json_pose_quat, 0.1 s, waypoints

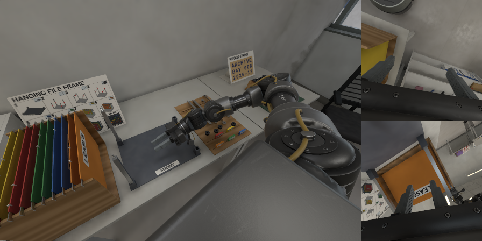R 431 -166 144, 15 95 -29, -93 23 27, 34. L 408 442 302, 0 0 -100, 0 100 0, 110. Base. Head -38 47. Camera 113 -49 642, 54 -42 -73, -62 -79 0
{"right": {"position": [0.431, -0.166, 0.144], "rotation": [0.393, -0.428, 0.678, 0.450], "gripper": 0.034}, "left": {"position": [0.408, 0.442, 0.302], "rotation": [0.000, 0.000, -1.000, 0.000], "gripper": 0.110}, "base": [0.000, 0.000, 0.000], "head": [-0.664, 0.820]}

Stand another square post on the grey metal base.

{"right": {"position": [0.454, -0.220, 0.136], "rotation": [0.306, -0.389, 0.761, 0.419]}, "base": [0.000, 0.000, -0.001], "head": [-0.655, 0.821]}
